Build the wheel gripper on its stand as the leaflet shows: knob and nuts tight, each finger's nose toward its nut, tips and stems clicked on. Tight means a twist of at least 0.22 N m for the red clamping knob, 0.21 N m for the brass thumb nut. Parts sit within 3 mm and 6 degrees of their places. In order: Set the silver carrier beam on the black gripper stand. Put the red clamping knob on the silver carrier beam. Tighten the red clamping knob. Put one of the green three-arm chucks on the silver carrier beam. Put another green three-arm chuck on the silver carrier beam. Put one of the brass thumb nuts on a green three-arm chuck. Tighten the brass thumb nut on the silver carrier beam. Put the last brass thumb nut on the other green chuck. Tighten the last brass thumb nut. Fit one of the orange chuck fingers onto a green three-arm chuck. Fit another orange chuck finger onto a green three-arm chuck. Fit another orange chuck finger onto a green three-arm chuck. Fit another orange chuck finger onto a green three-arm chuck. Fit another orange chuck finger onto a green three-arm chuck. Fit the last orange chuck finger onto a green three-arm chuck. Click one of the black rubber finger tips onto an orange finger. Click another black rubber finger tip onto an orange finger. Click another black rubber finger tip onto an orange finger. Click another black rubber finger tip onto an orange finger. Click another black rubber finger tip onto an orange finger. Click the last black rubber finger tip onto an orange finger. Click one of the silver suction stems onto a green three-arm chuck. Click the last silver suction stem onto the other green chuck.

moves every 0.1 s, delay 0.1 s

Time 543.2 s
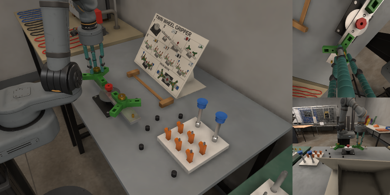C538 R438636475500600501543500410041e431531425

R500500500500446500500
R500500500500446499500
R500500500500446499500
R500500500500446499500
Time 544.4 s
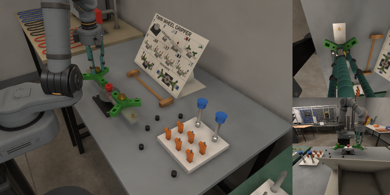C538 R438636475500600500520500598041e432532424

R500500500500446499500
R500500500500445499500
R500500500500449500477
R500500500500468500500
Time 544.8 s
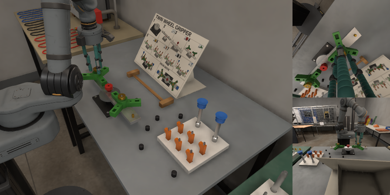C538 R438636475500600500441500581041e432532424

R500500500500487500500
hold
hold
R500500499500524500500
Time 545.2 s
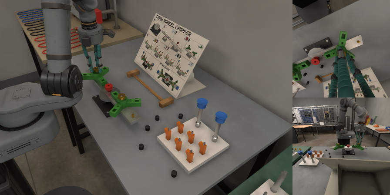C538 R438636475500600500420500560030e432533424

R500500499500547500500
R500500499500555501500
R500500499500555501500e501501499
R500500499500555501500
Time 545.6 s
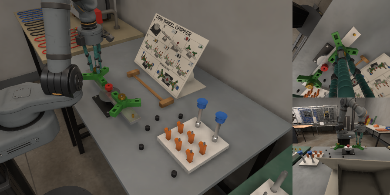C538 R438636475500600500464500593030e432532424

R500500499500555501500
R500500499500555501500
R500500499500555501500
R500500499500555501500
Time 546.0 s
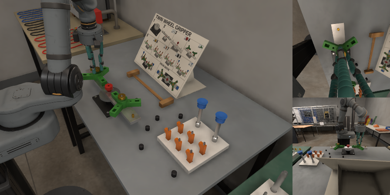C538 R438636475500600500545500590030e432532424

R500500499501554501500
R500500499501554501500
R500500499501555501500
R500500499501555501500
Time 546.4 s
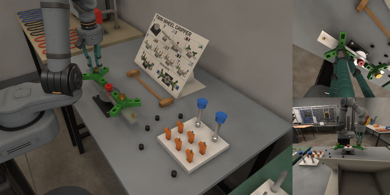C538 R438636475501600500596499528030e431532425

R500500499501555502500e502501498
R500500499501555501500
R500500499501555501500
R500500499500555501500
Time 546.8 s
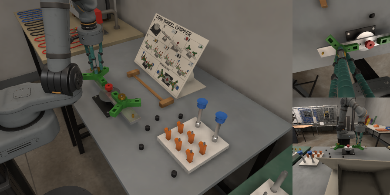C538 R438636475500600500585500447030e431532425

R500500499500555501500
R500500499500555501500
R500500499500555501500
R500500499501555501500
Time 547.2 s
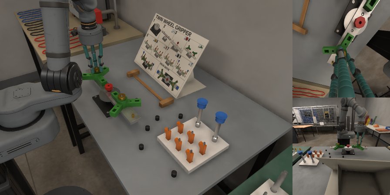C538 R438636475500600500518500402030e431531425

R500500499501555501500
R500500499500555501500e501500500
R500500499500555501500
R500500499500555501500
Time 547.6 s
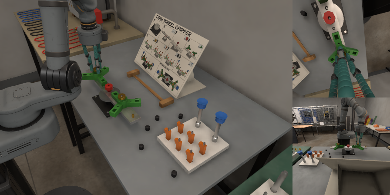C538 R438636475500600500439501421030e430531425

R500500499500555501500
R500500499500554501500
R500500499500551501500
R500500499500533501500
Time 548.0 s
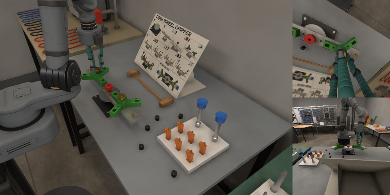C538 R438636475500600500400500491030e429530426

R500500499500512501515
R500500499500501501511
R501500500500494500500
R500500501500475500500
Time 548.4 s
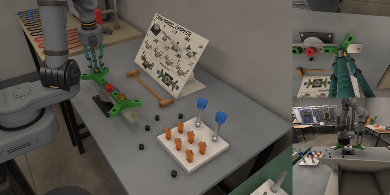C538 R438636475500600500402500520038e429530426

R500500501500456500500
R500500500501447499500
R500500500501445499500
R500500500500445500500
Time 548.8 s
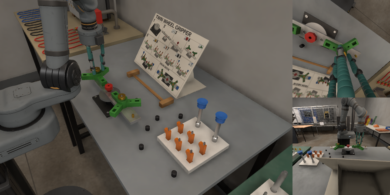C538 R438636475500600500406500465041e429530426

R500500501500446500500
R500500500500446500500
R500500500500445499500
R500500500500445499500
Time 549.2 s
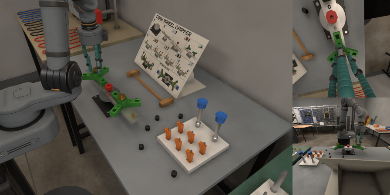C538 R438636475500600500463500407041e430531425

R500500500500446500500
R500500500500446500500
R500500500500446499500
R500500500500445499500
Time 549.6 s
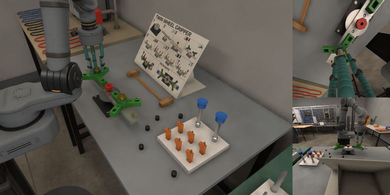C538 R438636475500600500543500410041e431531425

R500500500500445500500
R500500500500446500500
R500500500500446500500
R500500500500445499500
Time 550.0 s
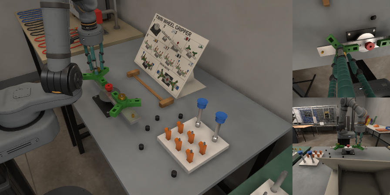C538 R438636475500600501596500471041e431532425

R500500500500445499500
R500500500500446499500
R500500500500446500500
R500500500500445500500
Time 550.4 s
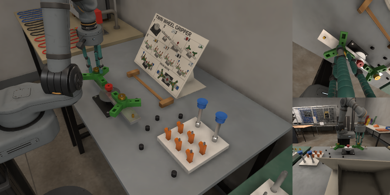C538 R438636475500600501586500551041e432532424

R500500500500445499500
R500500500500446499500
R500500500500446499500
R500500500500446499500
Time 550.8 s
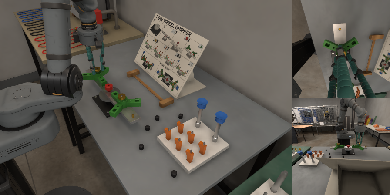C538 R438636475500600501520499598041e432532424

R500500500500445499500
R500500500500445499500
R500500500500449499477
R500500500500468500500
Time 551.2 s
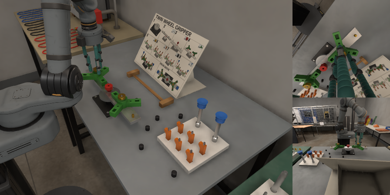C538 R438636475500600501441499581041e432533424

R500500500500488500500
hold
hold
R500500499500500500500
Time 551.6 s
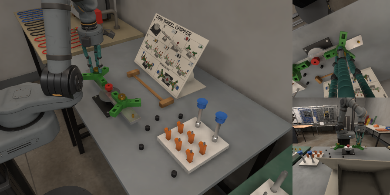C538 R438636475500600501420499560031e432533424

hold
hold
R500500499500523500500
R500500499500546501500
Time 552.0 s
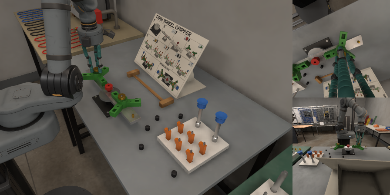C538 R438636475500600501420499560030e432533424

R500500499500555501500
R500500499500556501500
R500500499500556501500e502502500
R500500499500555501500
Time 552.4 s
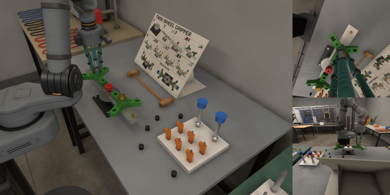C538 R438636475500600501483499598030e432532424

R500500499500555502500
R500500499500555502500
R500500499500555501500
R500500499500555501500
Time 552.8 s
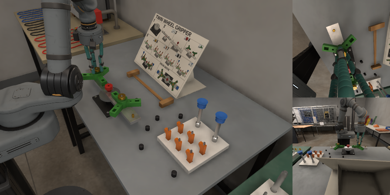C538 R438636475500600500561500579030e432533424

R500500499500555501500
R500500499500555501500
R500500499501555501500
R500500499501554501500
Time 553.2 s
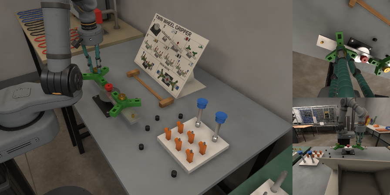C538 R438636475500600500600500507030e432532425

R500500499501554501500
R500500499500555501500
R500500499500555501500
R500500499501555501500
